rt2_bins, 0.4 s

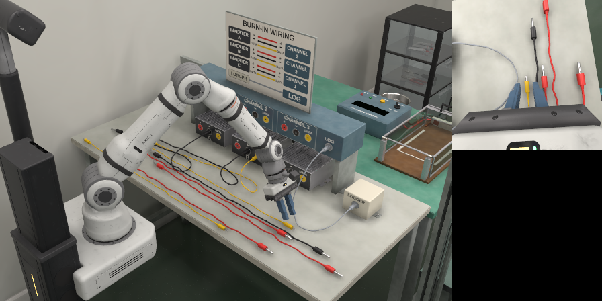R 526 -344 57, 0 -42 -91, -100 3 -1, 25. Camera -623 -1156 1173, 61 59 -53, 69 -73 -1

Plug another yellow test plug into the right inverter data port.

0 129 129 106 128 128 128 198
